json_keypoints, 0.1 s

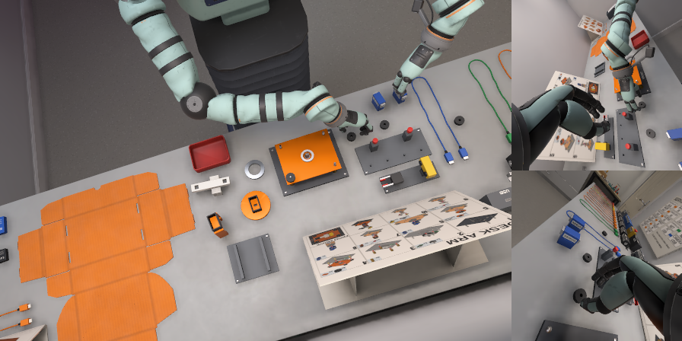R 410 188 50, -1 0 -100, 33 94 0, 35, tips 13 15 104, 18 63 106, 4 63 105. L 421 294 246, 1 0 -100, -55 84 -1, 17, tips 12 -25 104, 20 -54 106, 5 -54 106. Base. Camera 854 -46 1124, -36 -5 -93, 26 95 -15
{"right": {"points": [410.4, 187.9, 170.2, 400.5, 161.5, 50.3, 418.9, 213.8, 50.1], "thumb": [12.9, 15.4, 104.3], "index": [17.6, 63.4, 105.5], "middle": [3.5, 63.4, 105.2]}, "left": {"points": [420.3, 294.8, 366.0, 411.3, 309.8, 245.8, 431.4, 279.2, 246.1], "thumb": [12.0, -24.8, 104.4], "index": [20.1, -54.3, 105.6], "middle": [5.5, -53.8, 105.6]}, "base": [0.0, 0.0, 0.000]}

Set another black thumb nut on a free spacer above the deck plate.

{"right": {"points": [409.9, 186.3, 150.5, 399.9, 159.7, 30.6, 418.5, 212.4, 30.4], "thumb": [13.0, 15.4, 104.3], "index": [17.3, 62.6, 105.7], "middle": [3.5, 63.5, 105.2]}, "left": {"points": [420.4, 294.9, 365.9, 411.2, 310.0, 245.7, 431.5, 279.2, 246.0], "thumb": [11.2, -24.3, 104.4], "index": [20.1, -54.4, 105.5], "middle": [5.0, -53.8, 105.6]}}
